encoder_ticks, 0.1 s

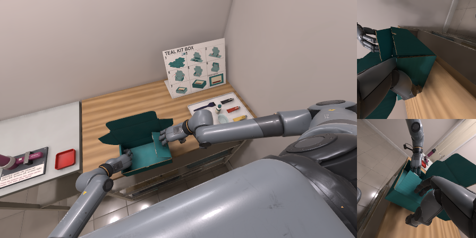R joints 21 67 -69 125 41 -26 -8, 394 -108 964, 15 5 -99, 26 96 8, 67, tips 17 5 124, 27 87 125, 6 89 125, -16 89 121. L joints -10 38 -39 105 47 -21 -89, 446 142 873, 70 -1 -71, 5 100 4, 4, tips 16 -34 123, 24 -54 124, 6 -54 124, -13 -54 120. Torso joints 871. Base. Camera 112 -28 1613, 51 -20 -84, -36 -93 0
2286,2813,1266,3465,2519,1753,1952,67,17,5,124,27,87,125,6,89,125,-16,89,121,1938,2482,1610,3240,2582,1806,1039,4,16,-34,123,24,-54,124,6,-54,124,-13,-54,120,871,0,0,2048

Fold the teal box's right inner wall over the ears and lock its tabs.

2337,2785,1230,3439,2549,1738,1904,72,17,5,124,28,98,124,6,89,125,-16,89,121,1953,2495,1590,3223,2619,1834,1013,0,20,-60,112,23,-41,118,6,-48,121,-13,-53,120,870,0,0,2048
